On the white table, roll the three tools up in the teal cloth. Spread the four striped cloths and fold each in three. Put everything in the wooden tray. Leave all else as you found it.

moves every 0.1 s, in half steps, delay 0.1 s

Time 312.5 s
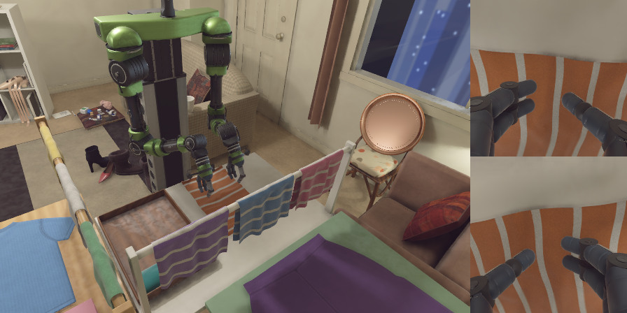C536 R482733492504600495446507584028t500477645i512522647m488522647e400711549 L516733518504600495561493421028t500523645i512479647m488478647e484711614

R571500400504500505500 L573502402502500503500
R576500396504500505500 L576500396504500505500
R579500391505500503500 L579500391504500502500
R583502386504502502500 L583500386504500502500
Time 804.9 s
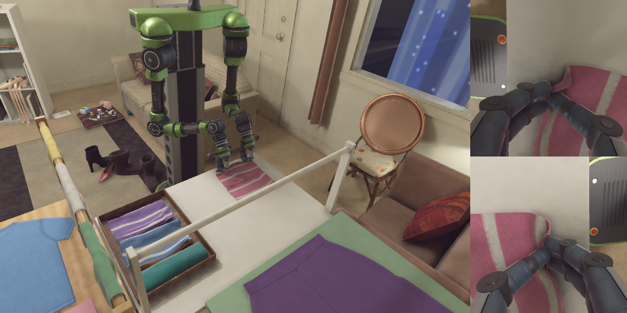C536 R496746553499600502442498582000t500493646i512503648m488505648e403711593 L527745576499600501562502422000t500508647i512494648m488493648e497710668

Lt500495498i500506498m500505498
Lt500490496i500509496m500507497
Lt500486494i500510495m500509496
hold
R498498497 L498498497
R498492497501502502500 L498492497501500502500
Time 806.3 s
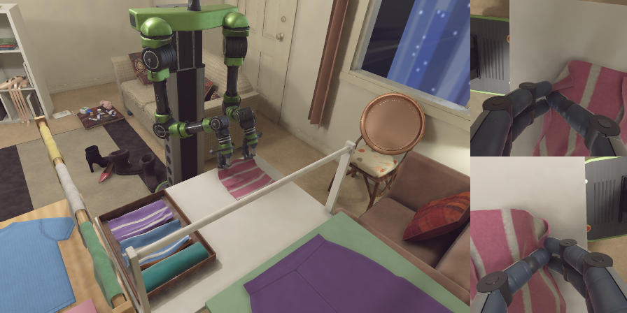C536 R499736549493599509444489582000t500493646i512503648m488505647e416711587 L530736572493599509562512422000t500507647i512495648m488495648e500711654

hold
hold
hold
hold
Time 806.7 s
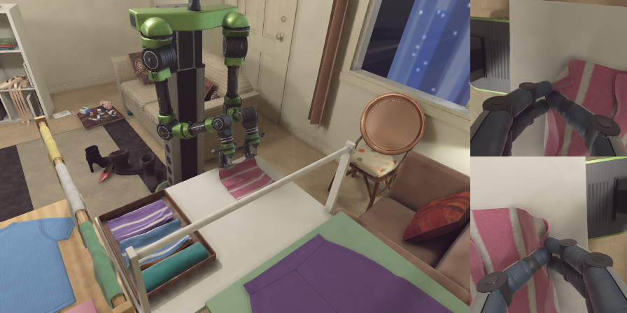C536 R499734548492599512444486582000t500493646i512503648m488505647e418711586 L530734572492599511561514422000t500507647i512495648m488495648e500711652

R506490482505500503500 L508488484505498503500
R517478466510500510500 L516476469512498508500
R527470450516500513500 L527470453517500512500
R532472444518500514500 L532474447520500515500
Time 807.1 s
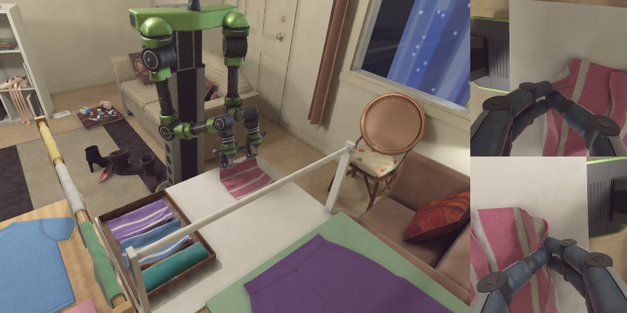C536 R502732544488598516445480581000t500493646i512503648m488505647e424710583 L532732568488598516561520423000t500507647i512495648m488495648e502710644

R535476441520500515500 L534478443520500515500
R536482439520500515500 L535480441520500515500
R537488437518500514500 L537486440518500514500
R539496436518500514500 L537494440518500514500
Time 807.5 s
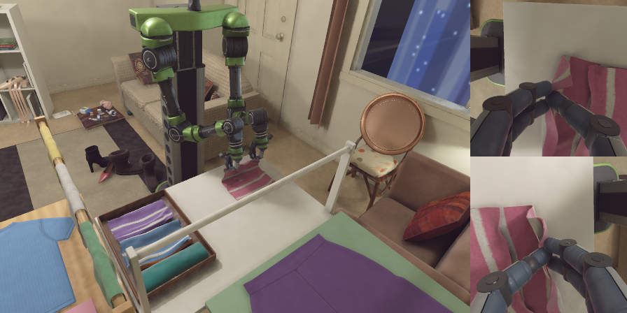C536 R508728535480594526447467578000t500493646i512503648m488505647e438706573 L538728559480594526558533426000t500507647i512495648m488495648e509706628

R537504435518500514500 L537504440518500514500
R539514436518500514500 L537514440518500514500
R537522437517500512500 L535522441517500512500
R537526440516500510500 L535526441516500510500
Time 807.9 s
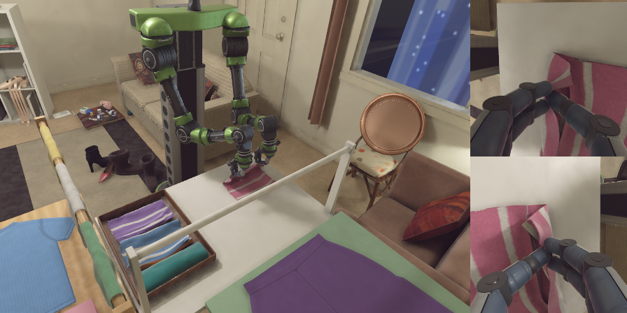C536 R514729525473589536450455574000t500493646i512503648m488505647e449699562 L544729550473589536555545430000t500507647i512495648m488495648e515700615

R532528444512500508500 L532528447512500508500
R530528448 L529528449
R528528452500500500500 L527528453500500500500
R525526454496500495500 L526526456495500497500
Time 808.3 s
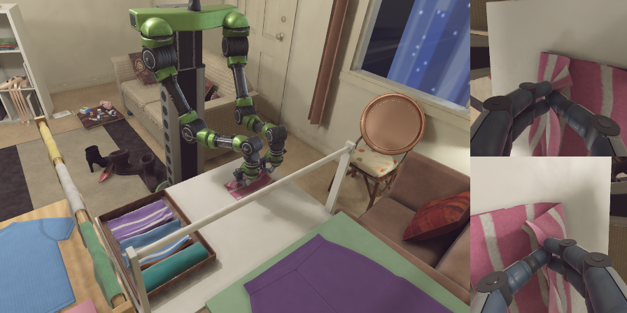C536 R520734516469586541452449572000t500493646i512503648m488505647e456692555 L550734542469586541553551433000t500507647i512495648m488495648e520693606

R522526460492500493500 L523526461493500495500
R517526466492500493500 L518524468492500493500
R514524473 L514524473
R513522477 L511524478
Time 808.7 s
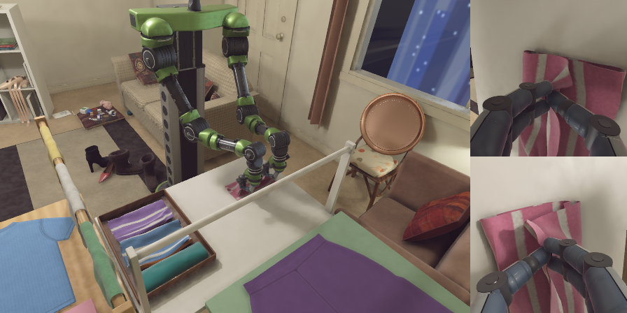C536 R523737511471588538451452573000t500493646i512503648m488505647e458690553 L553737537471588538554548431000t500507647i512495648m488495648e521691603

R511522481 L509524483
R508522484 L508522484
R504518489 L506518488
R501514494 L502514493
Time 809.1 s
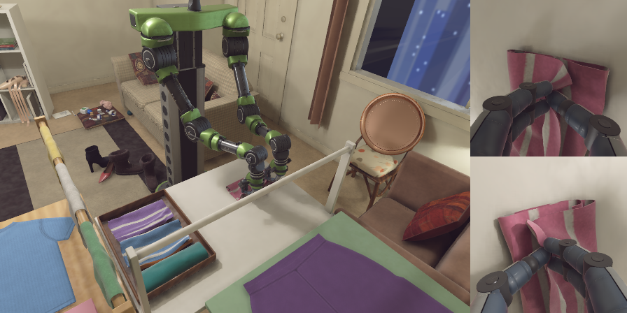C536 R526741508472588537451453573000t500493646i512503648m488505647e461687550 L555741534472588538555547431000t500507647i512495648m488495648e523689601

hold
hold
R497502500
hold
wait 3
